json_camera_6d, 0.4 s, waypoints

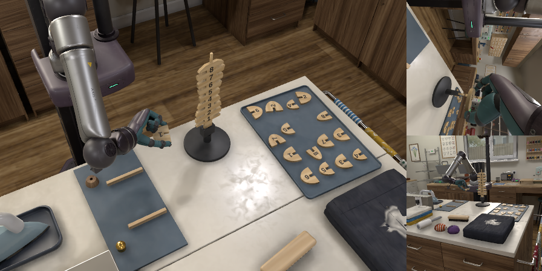R -107 -6 1194, 79 19 58, -21 -81 55, 34, tips 14 14 125, 15 81 126, 6 45 63, -10 43 56, -22 42 51. Base. Camera 1950, 1 -66 -75
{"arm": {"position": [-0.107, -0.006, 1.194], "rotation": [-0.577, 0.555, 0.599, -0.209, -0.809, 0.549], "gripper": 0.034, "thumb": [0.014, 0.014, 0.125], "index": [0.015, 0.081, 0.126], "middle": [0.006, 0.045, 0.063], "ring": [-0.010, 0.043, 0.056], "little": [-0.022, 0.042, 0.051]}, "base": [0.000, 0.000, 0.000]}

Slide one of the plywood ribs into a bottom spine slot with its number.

{"arm": {"position": [-0.062, -0.020, 1.258], "rotation": [-0.455, 0.806, 0.379, -0.633, -0.591, 0.499], "gripper": 0.019, "thumb": [0.015, 0.026, 0.124], "index": [0.016, 0.068, 0.124], "middle": [0.006, 0.045, 0.064], "ring": [-0.010, 0.043, 0.056], "little": [-0.022, 0.042, 0.051]}, "base": [0.000, 0.000, 0.000]}
